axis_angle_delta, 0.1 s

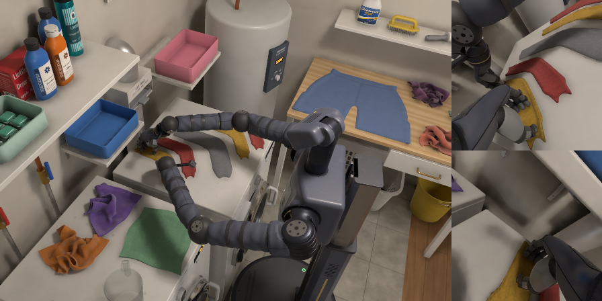R 753 -263 867, 3 -1 -100, 98 -18 3, 40, tips 15 20 124, 21 75 125, 4 75 126, -12 75 122, -28 77 109. L 611 -140 867, 1 -3 -100, -38 93 -3, 40, tips 15 -20 125, 21 -74 125, 4 -74 125, -12 -75 122, -28 -77 109. Base. Camera 205 974 2224, 11 -70 -71, -98 -21 6

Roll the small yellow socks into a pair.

right position: -0.1 0.0 -0.2; gripper: 2.9; thumb: 0.1 1.0 -0.1; index: 0.0 -0.6 -0.1; middle: 0.0 -0.4 -0.1; ring: 0.0 -0.7 0.0; little: 0.0 -0.6 0.0
left position: 0.0 -0.2 -0.2; rotation: -0.66 0.74 0.13 0.1; gripper: 2.9; thumb: 0.1 -1.1 -0.2; index: 0.0 0.6 -0.1; middle: 0.0 0.2 0.0; ring: 0.0 0.6 0.0; little: 0.0 0.6 0.0
base: 0.0 0.0 0.0
